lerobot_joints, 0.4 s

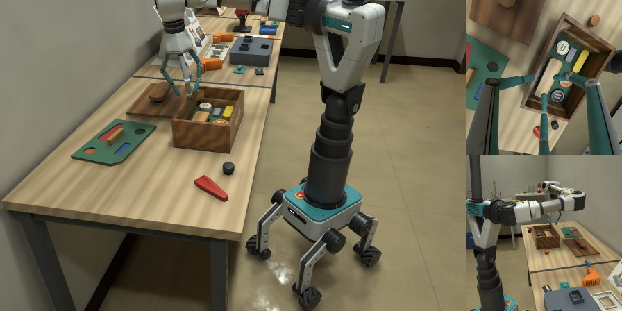R joints 106 44 -84 110 107 -103 -63, 544 -176 142, -15 -2 -99, -64 76 8, 47, tips 0 -30 199, 26 15 199, -26 15 199. Torso joints 251. Base. Camera 1061 795 633, -49 -68 -55, -82 58 2
{"j1.pos": 105.6, "j2.pos": 44.3, "j3.pos": -84.5, "j4.pos": 109.5, "j5.pos": 106.8, "j6.pos": -103.3, "j7.pos": -62.7, "grip.pos": 27, "thumb_x.pos": 0.0, "thumb_y.pos": -30.5, "thumb_z.pos": 199.2, "index_x.pos": 25.9, "index_y.pos": 14.8, "index_z.pos": 199.5, "middle_x.pos": -25.9, "middle_y.pos": 14.6, "middle_z.pos": 199.4, "t1.pos": 250.6, "forward.pos": 0.0, "left.pos": 0.0, "turn_left.pos": 0.0}

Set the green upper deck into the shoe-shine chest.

{"j1.pos": 102.6, "j2.pos": 39.7, "j3.pos": -86.6, "j4.pos": 91.7, "j5.pos": 96.4, "j6.pos": -98.9, "j7.pos": -76.4, "grip.pos": 27, "thumb_x.pos": 0.0, "thumb_y.pos": -30.8, "thumb_z.pos": 199.1, "index_x.pos": 25.1, "index_y.pos": 14.2, "index_z.pos": 199.4, "middle_x.pos": -26.1, "middle_y.pos": 14.7, "middle_z.pos": 199.4, "t1.pos": 251.6, "forward.pos": 0.0, "left.pos": 0.2, "turn_left.pos": 0.0}
